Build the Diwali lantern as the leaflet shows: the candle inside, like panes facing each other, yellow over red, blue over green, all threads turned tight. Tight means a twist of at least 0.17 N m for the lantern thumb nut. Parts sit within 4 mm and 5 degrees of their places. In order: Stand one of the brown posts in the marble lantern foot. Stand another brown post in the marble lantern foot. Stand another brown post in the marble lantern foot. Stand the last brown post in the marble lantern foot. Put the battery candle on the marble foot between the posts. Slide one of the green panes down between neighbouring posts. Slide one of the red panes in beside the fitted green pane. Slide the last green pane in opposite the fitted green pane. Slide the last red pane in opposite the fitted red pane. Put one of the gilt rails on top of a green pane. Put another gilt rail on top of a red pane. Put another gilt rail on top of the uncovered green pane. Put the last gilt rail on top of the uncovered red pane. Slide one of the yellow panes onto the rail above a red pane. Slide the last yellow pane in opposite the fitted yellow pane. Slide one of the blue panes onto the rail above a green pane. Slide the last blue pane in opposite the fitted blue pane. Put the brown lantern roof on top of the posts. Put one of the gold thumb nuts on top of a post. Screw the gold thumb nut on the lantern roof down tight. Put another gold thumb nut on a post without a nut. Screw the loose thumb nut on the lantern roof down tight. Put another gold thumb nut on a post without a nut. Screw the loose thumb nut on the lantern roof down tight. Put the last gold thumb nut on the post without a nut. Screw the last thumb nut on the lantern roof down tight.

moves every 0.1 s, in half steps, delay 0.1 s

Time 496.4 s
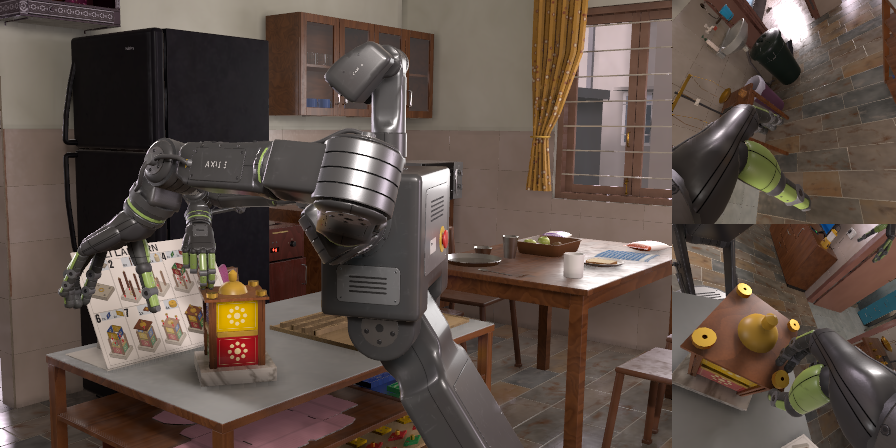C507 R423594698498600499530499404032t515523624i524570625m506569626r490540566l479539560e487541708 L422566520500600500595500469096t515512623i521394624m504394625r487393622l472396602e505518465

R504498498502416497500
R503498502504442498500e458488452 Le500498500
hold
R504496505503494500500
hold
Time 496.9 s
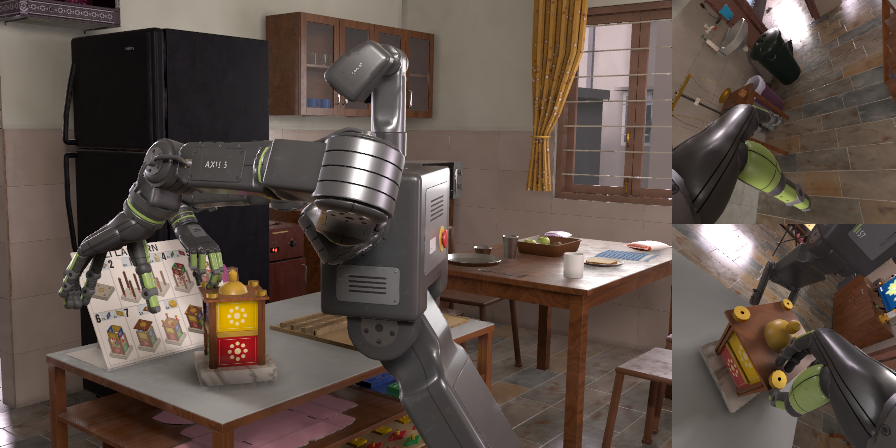C507 R423594697499600499573500432032t515523624i524570625m506569626r490540566l479539560e473539695 L422566519500600500595500469096t515512623i521394624m504394625r487393622l472396602e506518465

hold
hold
hold
R502498501502508501500t500505500i500495500m500495500
R500498503500516500500
R500498503499522502500t500505500i500495500m500494500
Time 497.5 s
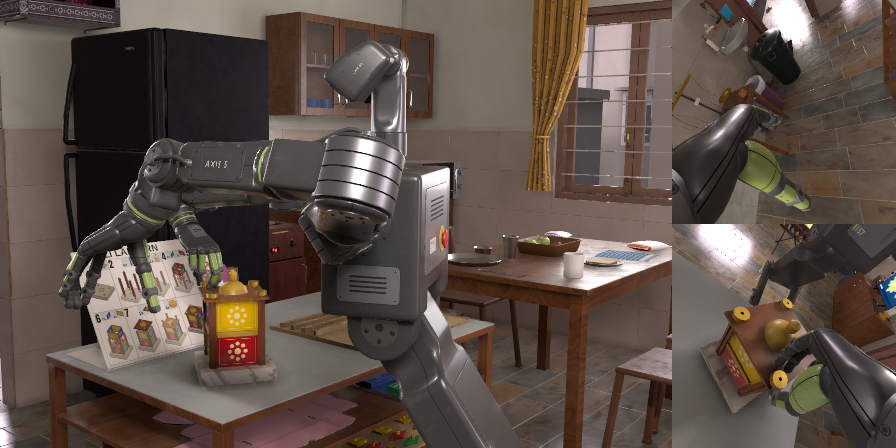C507 R423594698499600500571501429027t515525625i524568625m506567626r490540566l479539560e473539695 L422566519500600500595500469096t515512623i521394624m504394625r487393622l472396602e506518465

R502500501499532502500t500505500i500495500m500495500
R503498502500556500500t500501500i500499500m500499500
R503498502500582500500t500505499i499498500m500498499l500500499e565492564 Le500500500
R505498504500600503500t501510497i499496498m500496497r500500497l500500498
R506498502499612502500t502515496i499493498m500493497l501500497
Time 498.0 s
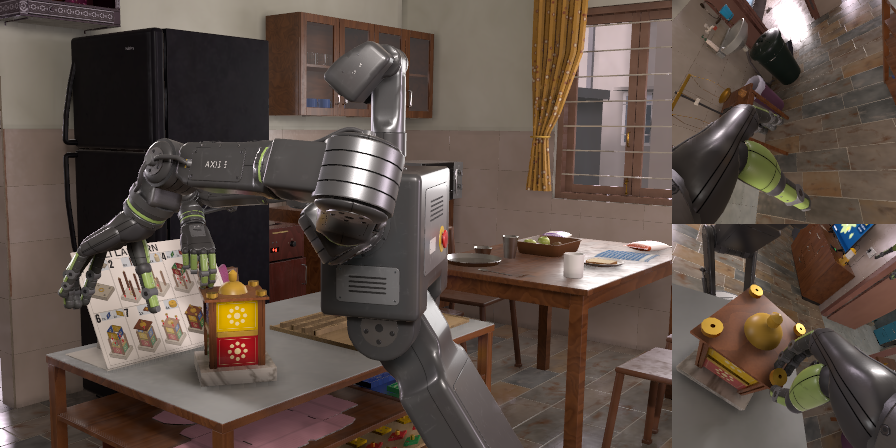C507 R422594698500600501526501403019t515529624i524564626m506563625r490540566l479539559e482539704 L422566519500600500595500469096t515512623i521394624m504394625r487393622l472396602e506518465

R504496501499616502500t502514496i499493498r500500497e614488568
R503496500499616502500t503514496i499492498m500493498r500500497l501501497
R503496500498606503500r500500497e596478538
R501496498499592504500r500500497l500500498
R501496498500584503500r500500497l500500498e551466512
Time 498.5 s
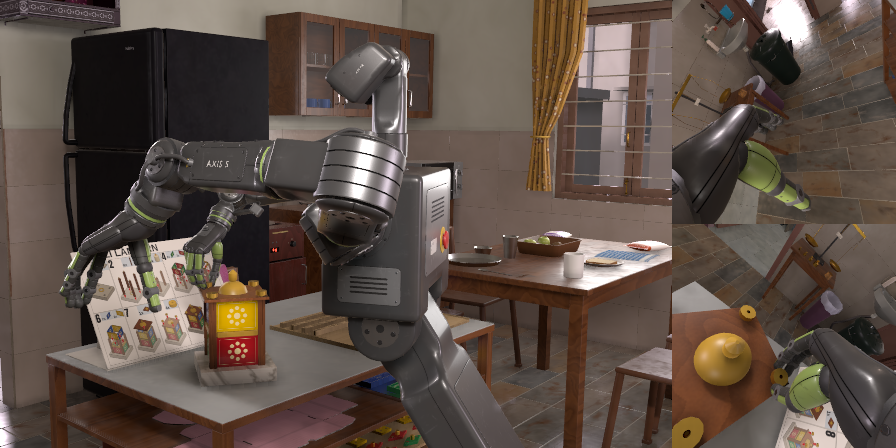C507 R423594699500600500431500428016t515531624i524563625m506562625r490540561l479540555e510535720 L422566520500600500595500469096t515512623i521394624m504394625r487393622l472396602e506518465

R501496498499574502500
R501496498499566502500
R501496498499564502500t502512496i498493498m500494498r500501498l500501498
R501498498500564500500t502510497i498494498m500496498e504484498
R501498498500564500500t502512497m500495498e497508500
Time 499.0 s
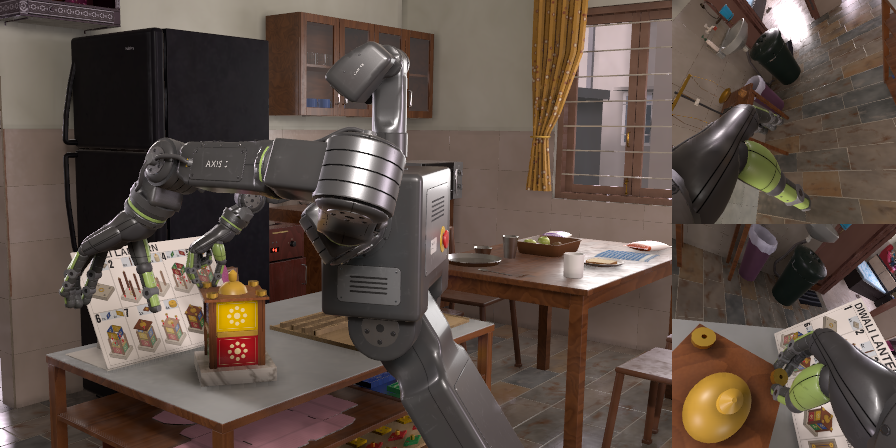C507 R423594699499600500401499485016t515531624i524563625m506561625r491540558l479540552e518527721 L422566520500600500595500469096t515512623i521394624m504394625r487393622l472396602e505518465

R501496498500566500500t503514496i499493498m500494497r499501499l500501499e493524503
R502496501500572500500t503515496e484528501
R500498500500584500500r499502499
R501498498500596500500i498492498l500501500
R500496500500606500500
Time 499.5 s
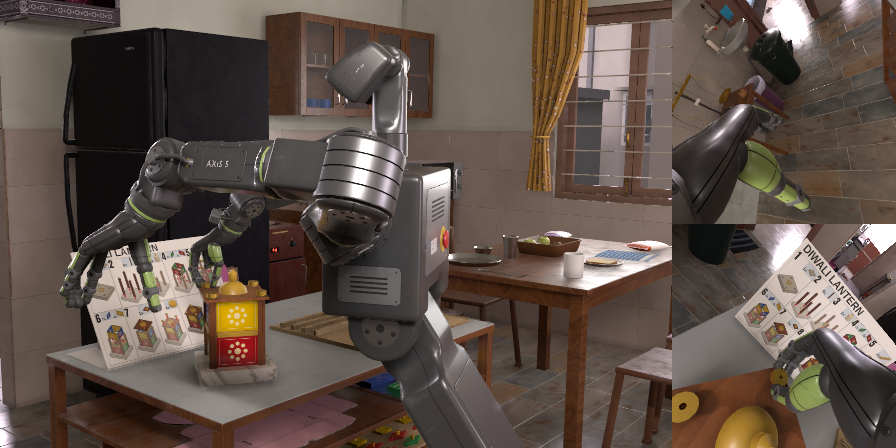C507 R423594698499600499414500552016t515531624i524563625m507561625r490542556l478541551e514531721 L422566520500600500595500469096t515512623i521394624m504394625r487393622l472396602e505518465

R500498500501614498500e406486459
R500498500501618498500
R500496500501618498500
R500498500501618498500e413506442
R502498501500618497500e419484434
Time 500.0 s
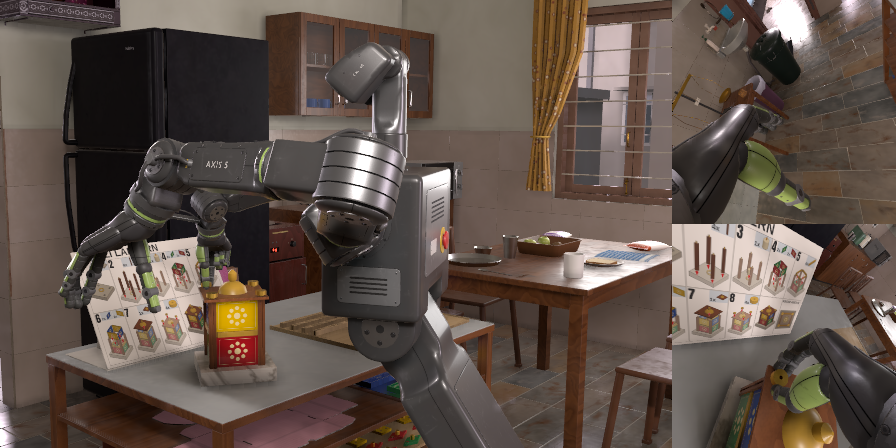C507 R423594698498600499503501600016t514530624i524562625m507561625r490543556l478542551e492531711 L422566519500600500595500469096t515512623i521394624m504394625r487393622l472396602e505518465

R503498500500618497500t505515496m499494498e427474430
R503498500500616497500e440488437 Le498508499
R503496500500578497500
R503496500498532499500
hold
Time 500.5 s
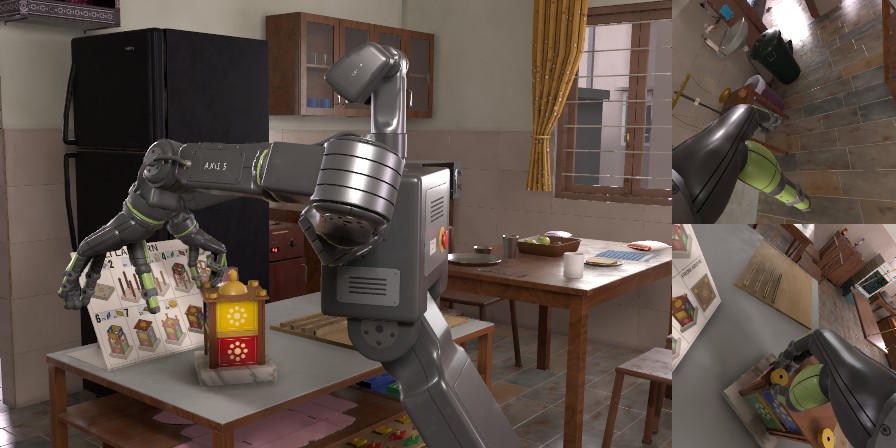C507 R423594698499600500580501560016t515531624i524563626m506561625r490543556l478542551e475528695 L422566519500600500595500469096t515512623i521394624m504394625r487393622l472396602e505519465

Rt503510497i499494497m500496498
R502498501500500500500t503509497
R502498501i499494498
Rt502507498i499495499m500497499
R502496501500490500500t501503500i500498500m500499500
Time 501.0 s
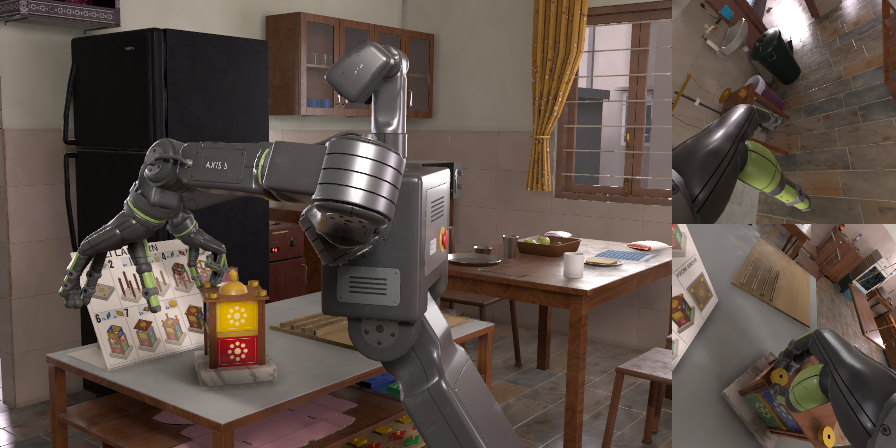C507 R423594698499600500580501560017t516531624i524564625m506562625r490543556l478542551e475528695 L422566519500600500595500469096t515512623i521394624m504394625r487393622l472396602e505519465

R503496502500476500500t500499500i500501500m500501500
R503496502500450500500t500497500i500503500m500503500
R503498502500422500500t500495500i500505500m500505500e533470526
R503498502500400500500t499494500i500506500m500507500r500498503l500500502
R504498501500388500500i500503500r500498506l501498505
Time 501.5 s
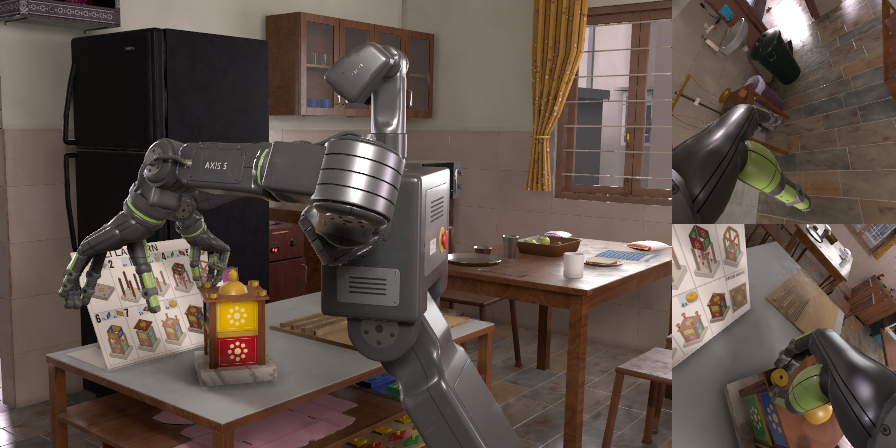C507 R423594698499600500545500589025t516527624i524568625m505566625r490543556l478542551e479525699 L422566519500600500595500469096t515512623i521394624m504394625r487393622l472396602e505519465

R504498501500384500500t499498500m501503500r500498506l501497505e573480553
R503500502498384499500r500500503l501498505
R503500500498382499500r500500502l500500502
R503500500499384502500r500500502l500500502 L502498501
R503498502499392502500l500500502
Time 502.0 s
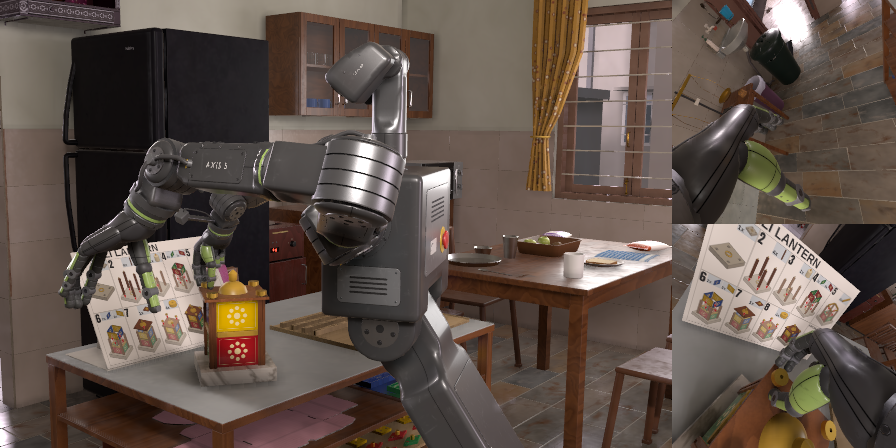C507 R423594698500600500440500580031t515524624i524570625m506570625r490540563l478540557e500521713 L422566519500600500595500469096t515512623i521394624m504394625r487393622l472396602e505519465

R502496504499400502500r500500502
R500498503499410502500r500500502
R500498503499424502500
R500498503498432499500
R499498502498434499500
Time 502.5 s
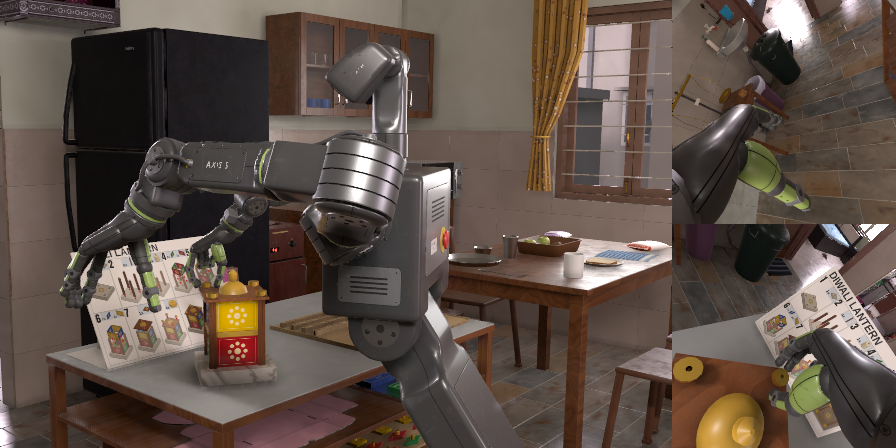C507 R423594698499600500400499508031t515524624i524570625m506570625r490540566l478540559e518527721 L422566519500600500595500469096t515512623i521394624m504394625r487393622l472396602e505519465

R499498502499436502500
R499498502499436502500e496542505
R502498501500434500500e488554503
R503500502500430500500
R502500501500420500500
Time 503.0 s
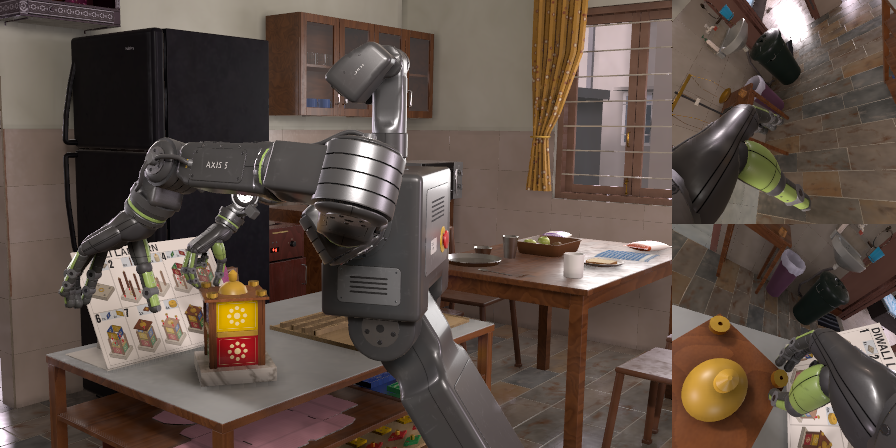C507 R423593699500600500414500450031t515524624i524570625m506570625r490540566l478540559e517535722 L422566519500600500595500469096t515512623i521394624m504394625r487393622l472396602e505519465

R501498498500412500500
R500498497500402500500e421514470
R498498499500390500500
R498498499500382500500
R501500498502382501500e384500426
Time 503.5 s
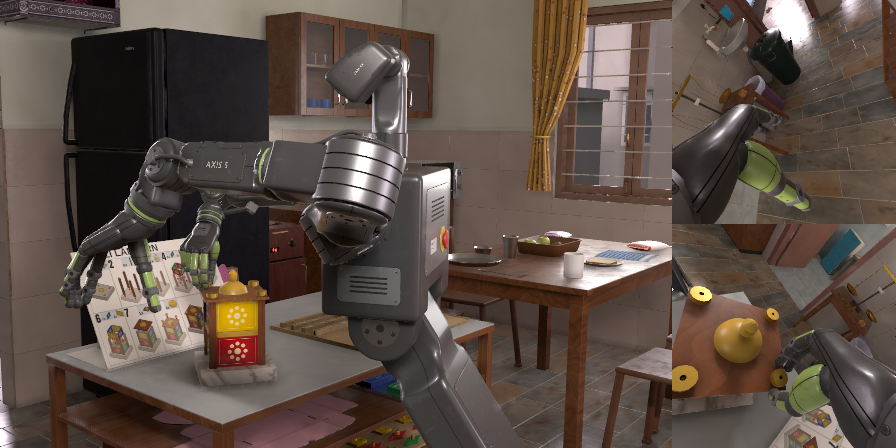C507 R423594699499600499487499401031t515524624i524570625m506570625r490540566l478540559e499541715 L422566520500600500595500469096t515512623i521394624m504394625r487393622l472396602e505519465

R504498498503398500500
R503496500503422500500
R504498501501438498500
R505498504504442498500e455492453
R503498502503454500500e467482461 Le499498502
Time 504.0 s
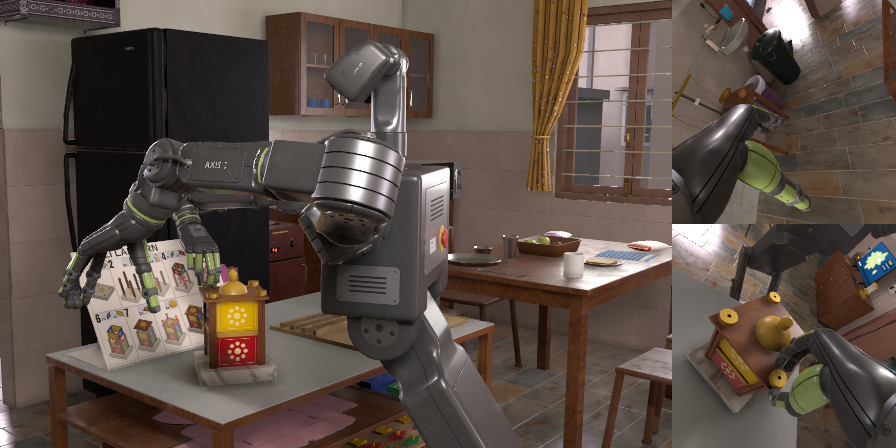C507 R423594698499600498562499421031t515524624i524570625m506570625r490540566l478540559e477541699 L422566519500600500595500469096t515512623i521394624m504394625r487393622l472396602e506518465

R502498501503478500500
R503498502503494500500
hold
hold
hold
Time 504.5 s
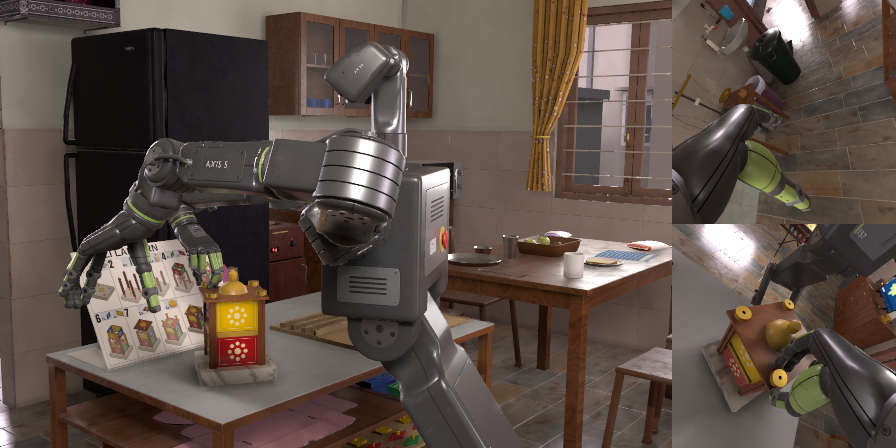C507 R423594698499600500574500432031t515524624i524570625m506570625r490540566l478540559e473539694 L422566519500600500595500469096t515512623i521394624m504394625r487393622l472396602e506518465

hold
R502500501
hold
hold
hold
R503498502500508500500t500505500i500495500m500495500
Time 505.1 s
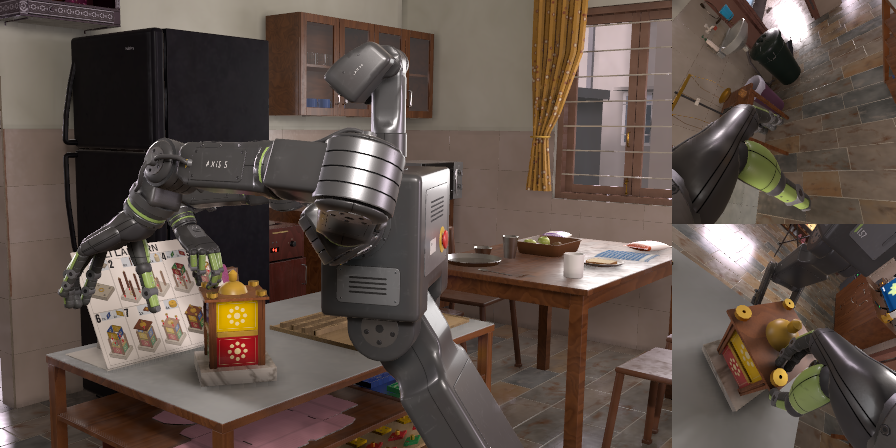C507 R423594698499600500573501432031t515524624i524570625m506570625r490540566l478540559e472539693 L422566519500600500595500469096t515512623i521394624m504394625r487393622l472396602e506518465

R503498502499514502500
R504498501499522502500t500505500i500495500m500495500
R504498501500532500500t500505500i499495500m500495500
R503498502500558500500i500495500m500495500
R502500501499582502500t500501500i500499500m500499500e566494562
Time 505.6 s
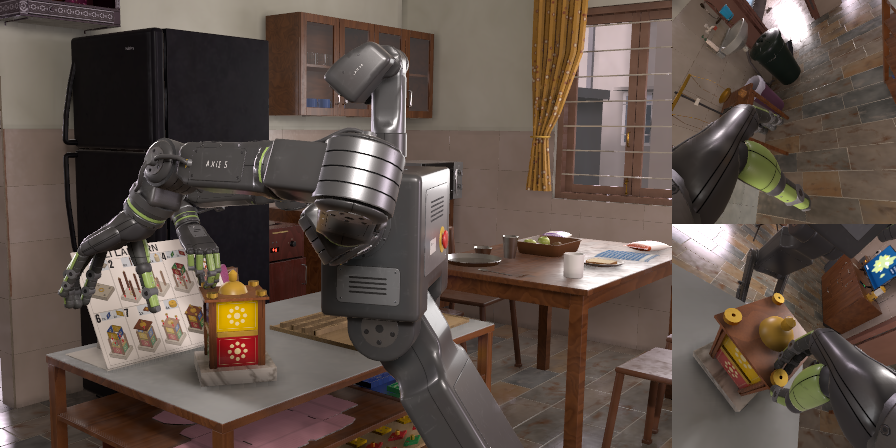C507 R423594698499600500557501418019t515529625i524564626m506564626r490540566l478540559e475539697 L422566519500600500595500469096t515512623i521394624m504394625r487393622l472396602e506518465

R503500502499600502500t501506498i499497499m500498499r500500499l501500499
R504500505499612502500t503513496i498495498m500496498r500500497l501500497e607490577
R502498504499618502500t503516495i498493497m499494497
R504498501499616502500r500500497e613482555
R503498500499604502500i499490497m499493497r500500497l501500498
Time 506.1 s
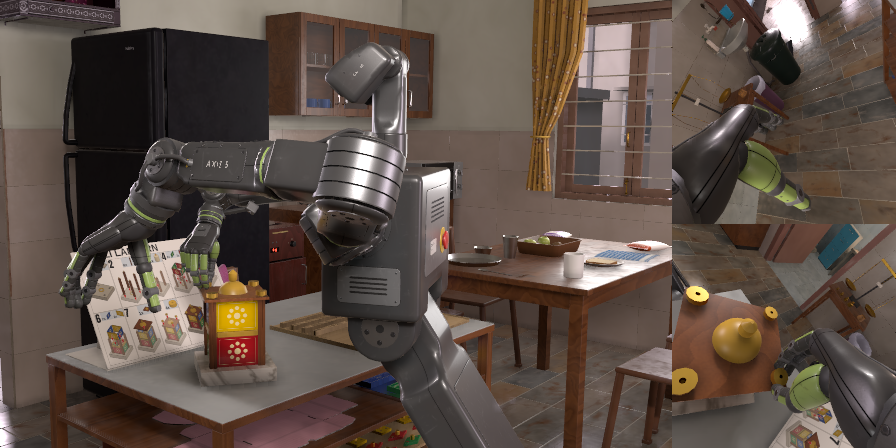C507 R423594699500600500463500407016t514531624i524563625m506562625r490540563l479540557e499537716 L422566520500600500595500469096t515512623i521394624m504394625r487393622l472396602e506518465

R503498500499594502500t503515496l501501498
R501498498500584503500r500500497l500500498e555468513
R501498498500572503500t504513496i498492498m500495498r500501497l500500498
R501498498499564502500t504510497i498494498m500496499l500500498
R503498500499562502500r500501498l500501498
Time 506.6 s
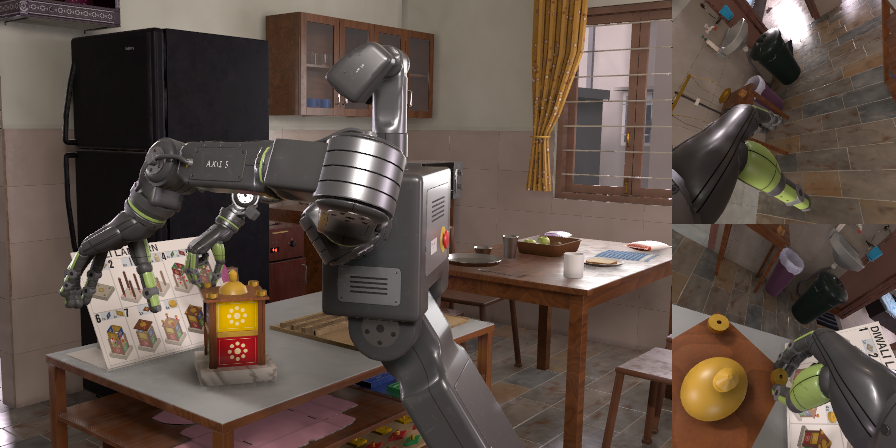C507 R423594699499600500408499461016t514531624i524562625m506561625r490540559l479540554e517530721 L422566519500600500595500469096t515512623i521394624m504394625r487393622l472396602e505518465

R503498500500562500500r500501498l500501498e504484498
R502498497500564500500e497508500
R501498498500566500500t503512497i499492498r500501499l500501499e493524503
R500498500500568500500t503515496i499491498m500495498r500501499e483522500
R500498500500580500500m500494498
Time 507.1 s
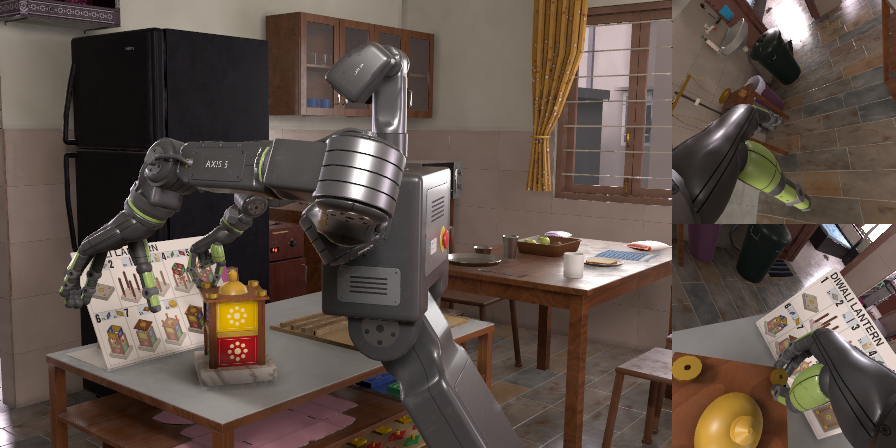C507 R423594698499600500402499520016t514531624i524563625m506561625r490542557l478541551e518529721 L422566520500600500595500469096t515512623i521394624m504394625r487393622l472396602e505518465

R500498500500594500500r499501499
R500498500500604500500t504515495i498491497e424486472
R500498500501612498500
R500498500501618498500
R500498500501618498500e404502445
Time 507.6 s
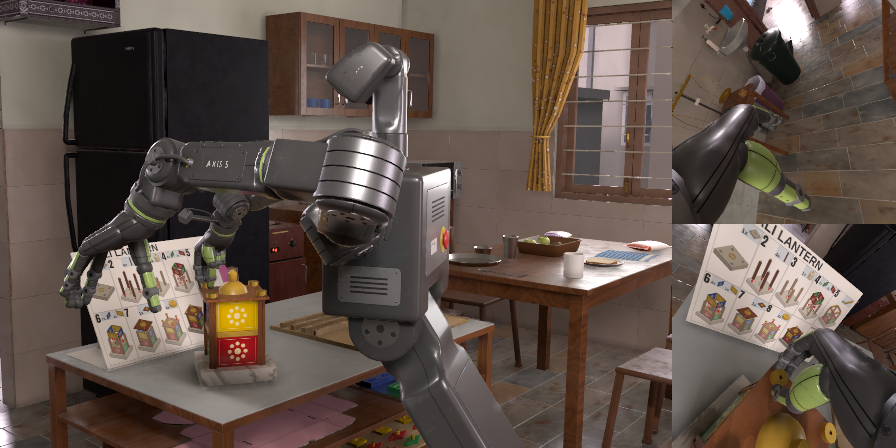C507 R423594698498600499456500590016t514530624i524562625m506561625r489543556l478542551e502528716 L422566519500600500595500469096t515512623i521394624m504394625r487393622l472396602e505518465

R500498500501618498500
R500498500500618497500e420506440
R503500500500618497500e428494436
R502500501498618499500e436486434
R502498501498588499500
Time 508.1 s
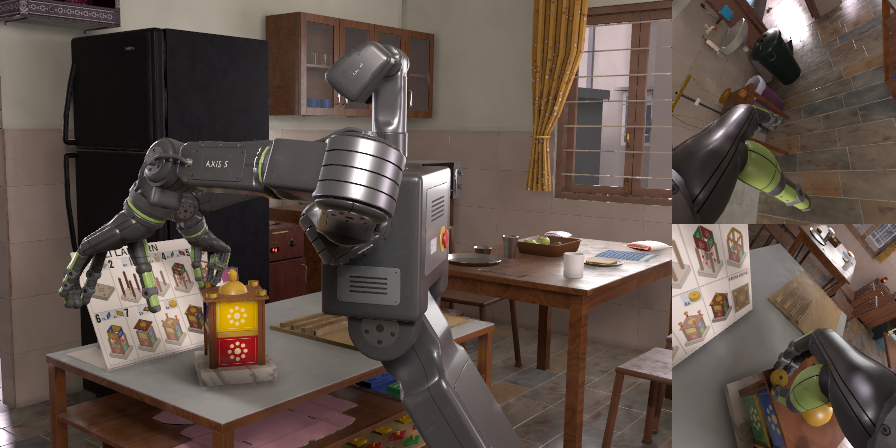C507 R423594698499600500560501580016t513531624i524562625m506561625r489543556l478542551e480528701 L422566519500600500595500469096t515512623i521394624m504394625r487393622l472396602e505518465

R500498500498540499500
R503498500498510499500
Rt506516495
hold
hold
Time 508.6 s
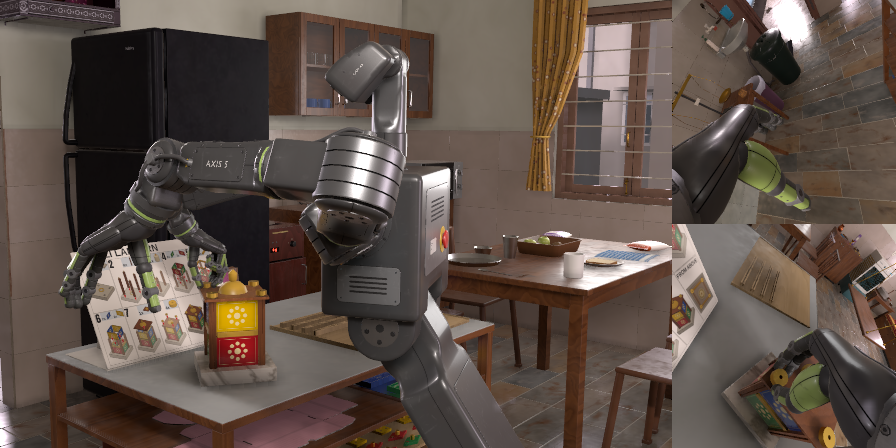C507 R423594698499600500580501560016t514531624i524562625m506561625r489543556l478542551e475528695 L422566519500600500595500469096t515512623i521394624m504394625r487393622l472396602e505518465

R502498501499490502500t504512497i499493498m500496498
R502498501499474502500t501505499i499497499m500498499e508484506
R503498502500446500500t499500500i500501500m500501500
R502498501500420500500t499498500i500502500m500503500
R500498503500398500500t499496500i500504500m500505500e550472541
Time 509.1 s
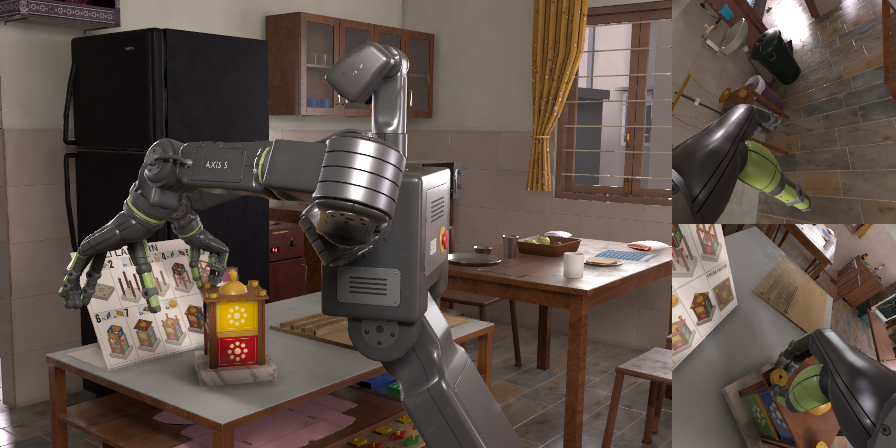C507 R423594698499600500559500580018t515529624i524564626m506562625r489543556l478542551e477526697 L422566519500600500595500469096t515512623i521394624m504394625r487393622l472396602e506518465

R503498502498386499500t500494500i500506500m500508500r500498502l500499501
R506498502498384499500t500493500m500508500r500498506l500500503e575480554
R504500501499382502500t500496500i500503500m501504500r500500505l500499504
R503500500499382502500t500499500r500500504e594520561
R503498500500384500500t500501500l501498505
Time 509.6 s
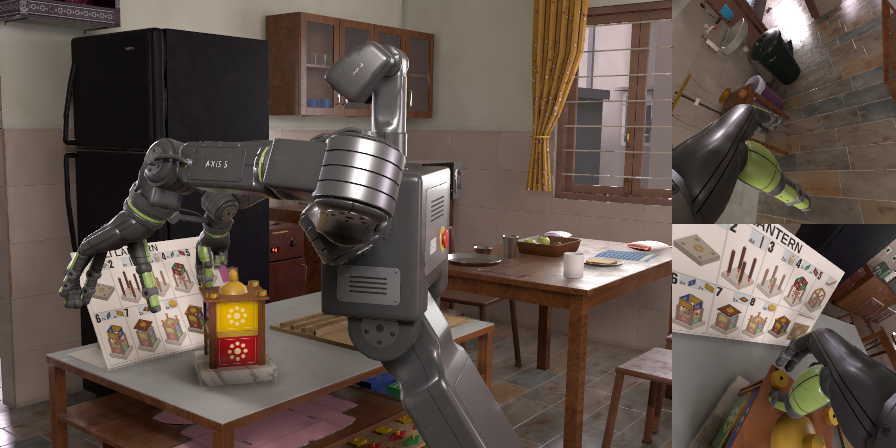C507 R423594698499600499457500590033t515522624i524570626m506571625r490541561l478541554e495520710 L422566519500600500595500469096t515512623i521394624m504394625r487393622l472396602e505518465

R503498502500394500500r500500502l501498503
R502498504499402502500t500501500r500500502l501499503e573516528
R500500503499412502500r500500502
R500498503499424502500r500500502l501500502
R500500503498432499500r500500502
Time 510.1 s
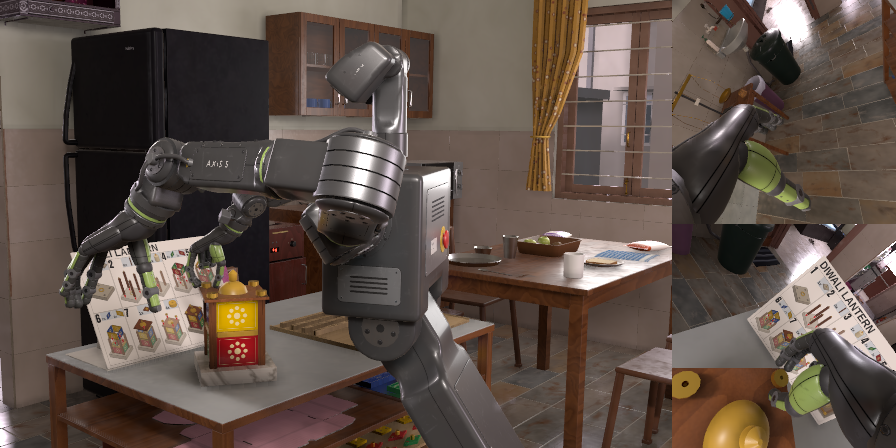C507 R423594698499600500402499520032t515524624i524570626m507570625r490541564l478539559e516526720 L422566519500600500595500469096t515512623i521394624m504394625r487393622l472396602e505518465

R500498503497436500500
R500498503499436502500r500499501e505534506
R500498503500434500500e498552506
R502500501500434500500
R502500501500430500500
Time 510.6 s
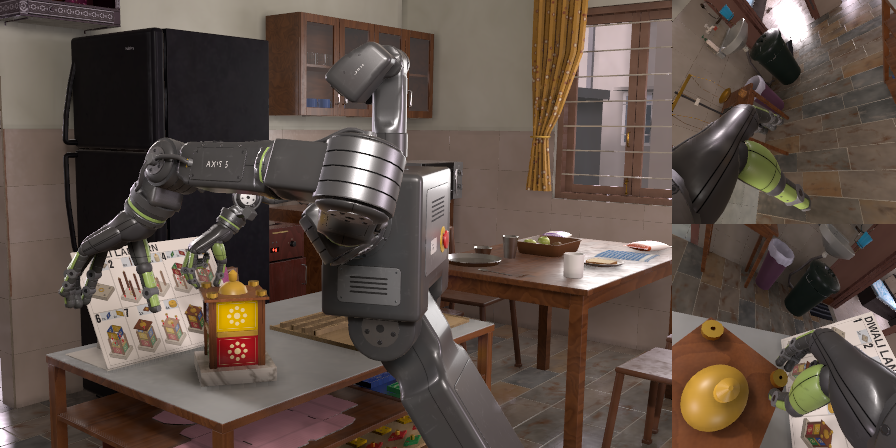C507 R423594699500600500408500460031t515524624i524570626m507570625r490540566l479539560e518533722 L422566519500600500595500469096t515512623i521394624m504394625r487393622l472396602e505518465

R500498500500420500500
R501498498500410500500
R501500498500400500500i500499500e416516469
R500500500500390500500
R498500499500384500500
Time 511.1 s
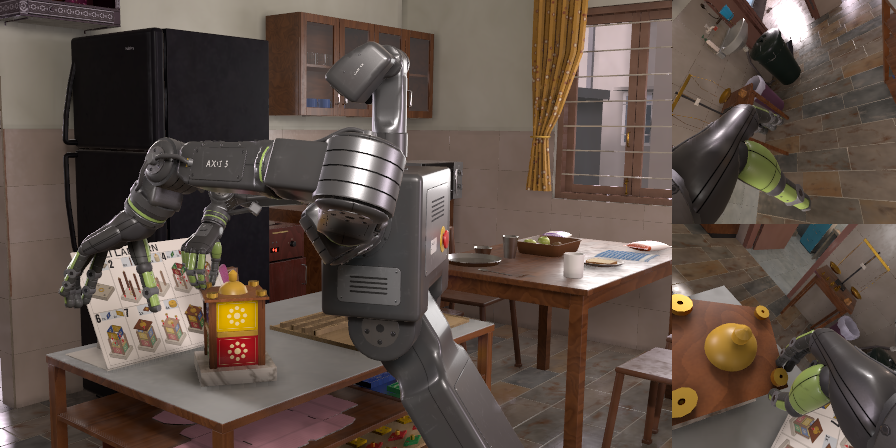C507 R423594699499600500467500405031t515524624i524570626m507570625r490540566l479539560e504540718 L422566520500600500595500469096t515512623i521394624m504394625r487393622l472396602e505518465

R501500498500382500500e381504422
R504498498503398500500
R503498500503424500500
R503498502503440500500
R505498504503442500500e456488451 Le497500500
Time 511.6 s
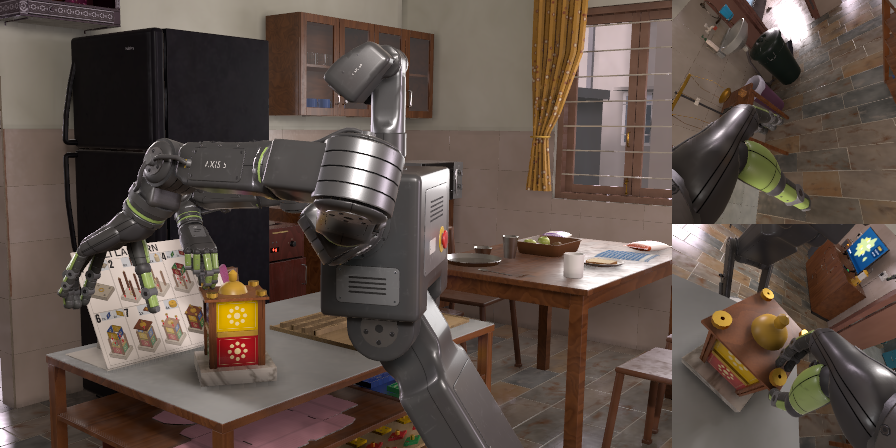C507 R423594698499600498554499416031t515524624i524570626m507570625r490540566l479539560e479542701 L422566519500600500595500469096t515512623i521394624m504394625r487393622l472396602e506518465

R503498502503456500500
R502498501503480500500
hold
hold
R503498502500506500500t500505500i500494500m500495500
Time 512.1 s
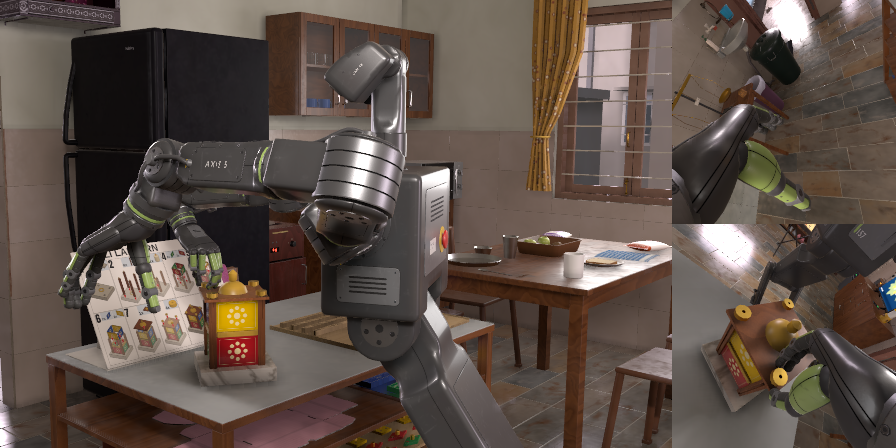C507 R423594698499600499573500432031t515524624i524569626m507570625r490540566l479539560e472540694 L422566519500600500595500469096t515512623i521394624m504394625r487393622l472396602e506518465

R503498502500514500500m500490500
R503498502500522500500i500494500m500496500e513492517 Le500500500
R504498501502532501500t500504500i500495500m500495500
R503500502502558501500t500504500i500499500m499500500
R503500502499582502500t500501500i500498500
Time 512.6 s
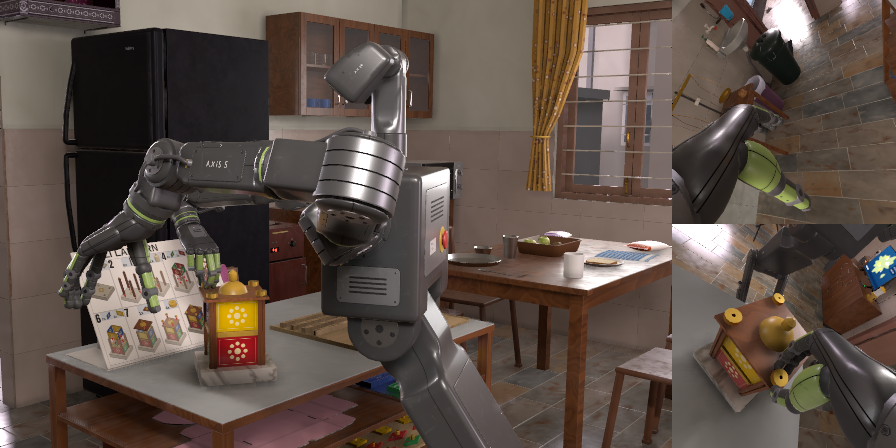C507 R423594698499600501557501418020t515528624i524563626m507563625r490540566l479539560e475539697 L422566519500600500595500469096t515512623i521394624m504394625r487393622l472396602e506518465

R502500504499600502500t501506498i499496498m500497498r500500499l500500499e586494575
R502500504499606502500t502511496i499493498m500493497r500500497l500500497 Le497508498
R502498501499584502500t502514495i498492497m500491496l501500497
R502498501499556502500t502513496r500500497
R500498500499542502500r500500497l501501497e546490521
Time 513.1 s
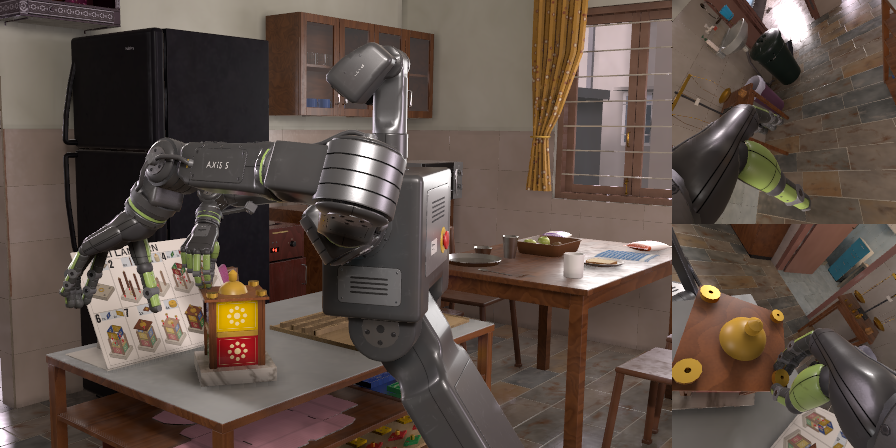C507 R423594698500600500479500402016t515531623i524561625m506563625r490540563l479539557e496537714 L422566519500600500595500469096t515512623i521394624m504394625r487393622l472396602e505519465

R500498500499540502500i499493498m500493497
R502498501500538503500r500500497
R502498501500542503500t501513496r500501497l500500498
R502498501500558500500e545486516
R502498501500576500500r500501497l500500498
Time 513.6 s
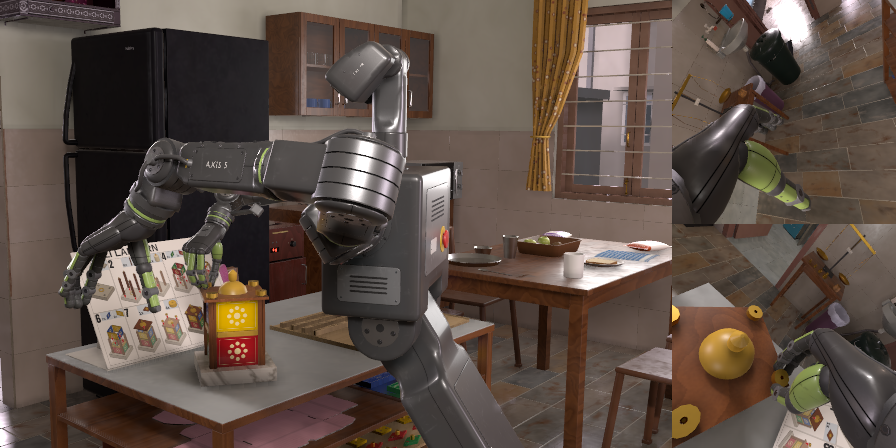C507 R423594698499600500442499419016t515531624i524561625m507563625r490541559l479540554e507536719 L422566519500600500595500469096t515512623i521394624m504394625r487393622l472396602e505518465

R502498501500580500500e549470511
R502498501499572502500
R502498501499564502500r500501499l500501499
R502498501500562500500
R502498501501562498500e502478497
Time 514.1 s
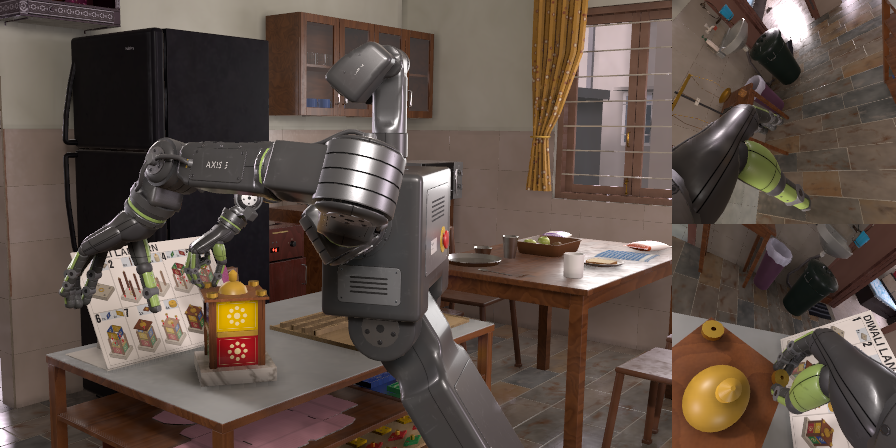C507 R423594699499600499404499472016t515531624i524561625m507563625r490541557l478540552e518529721 L422566519500600500595500469096t515512623i521394624m504394625r487393622l472396602e505518465

R502498501500564500500r499501499l500501499e502504501
R502498501500566500500e493524503
R502498501500568500500e484532501
R502498501502582501500e466530495
R502498501500600500500
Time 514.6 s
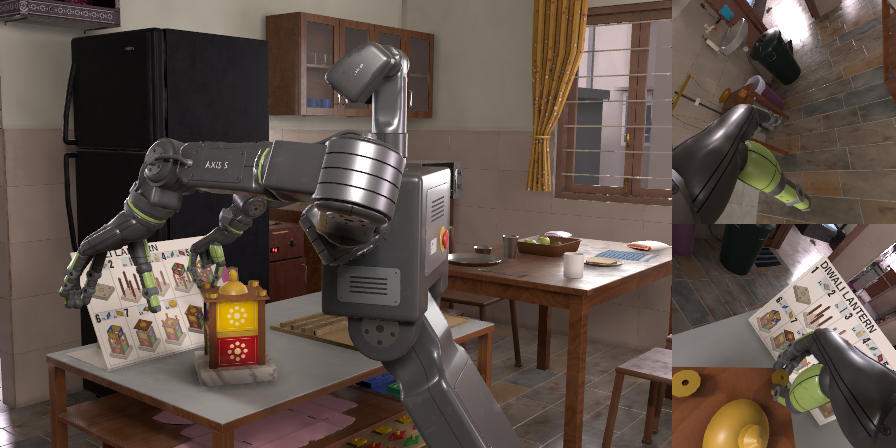C507 R423594698499600499406499533016t514531623i524561625m507563625r490542556l478542551e517530722 L422566519500600500595500469096t515512623i521394624m504394625r487393622l472396602e505518465

R500498500500612500500
R500500500501616498500
R502500501501618498500e400488450
R502498501500618500500
R503498500501618498500e415496441
